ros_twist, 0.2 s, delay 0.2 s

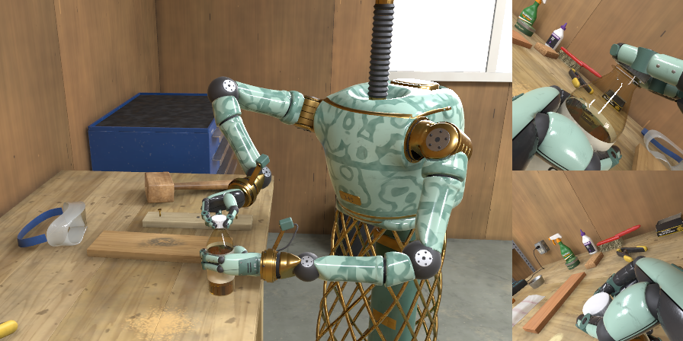R 458 -47 151, 55 80 -25, 82 -57 0, 4, tips 15 27 103, 14 49 103, 5 39 52. L 453 -88 77, 7 -100 -6, -100 -7 -2, 13, tips 16 -23 101, 17 -53 101, 3 -44 101. Camera 1002 691 581, -62 -71 -33, -76 65 0

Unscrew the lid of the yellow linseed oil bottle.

right_twist: {linear: {x: -0.003, y: 0.001, z: 0.004}, angular: {x: 0.01, y: 0.00, z: 0.68}}
right_gripper: {position: 0.000}
right_thumb: {thumb_x: 0.000, thumb_y: 0.000, thumb_z: 0.000}
right_index: {index_x: 0.000, index_y: 0.000, index_z: 0.000}
right_middle: {middle_x: 0.000, middle_y: 0.000, middle_z: 0.000}
left_twist: {linear: {x: -0.001, y: -0.002, z: 0.000}, angular: {x: 0.00, y: 0.00, z: 0.00}}
left_gripper: {position: 0.000}
left_thumb: {thumb_x: 0.000, thumb_y: 0.000, thumb_z: 0.000}
left_index: {index_x: 0.000, index_y: 0.000, index_z: 0.000}
left_middle: {middle_x: 0.000, middle_y: 0.000, middle_z: 0.000}
